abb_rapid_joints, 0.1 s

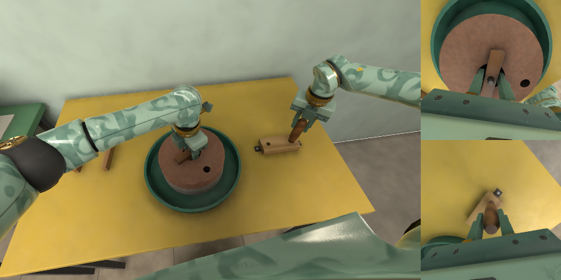R joints 67 67 -81 92 -127 87 -134, 445 -423 893, 0 0 -100, -71 -70 0, 31. L joints 70 2 -87 75 97 -103 41, 444 -45 886, 1 0 -100, -91 -41 -1, 31. Torso joints 379. Base. Head -15 55. Camera 122 -19 1405, 55 -15 -82, -26 -97 0
T_ROB_R: MoveAbsJ [66.6,66.7,-81.2,91.6,-126.8,86.6,-134.1], vmax, fine, tool0;
T_ROB_R: g_MoveTo 30.7;
T_ROB_L: MoveAbsJ [70.2,1.9,-87.2,75.3,97.2,-103.4,40.5], vmax, fine, tool0;
T_ROB_L: g_MoveTo 30.8;
Set_torso [379.2];
Set_base [0.0,0.0,0.0];
Set_head [-15.1,55.0];

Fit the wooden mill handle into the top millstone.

T_ROB_R: MoveAbsJ [67.3,67.2,-81.1,92.3,-126.9,87.6,-134.3], vmax, fine, tool0;
T_ROB_R: g_MoveTo 0.1;
T_ROB_L: MoveAbsJ [70.9,2.0,-87.0,76.0,98.1,-104.1,41.2], vmax, fine, tool0;
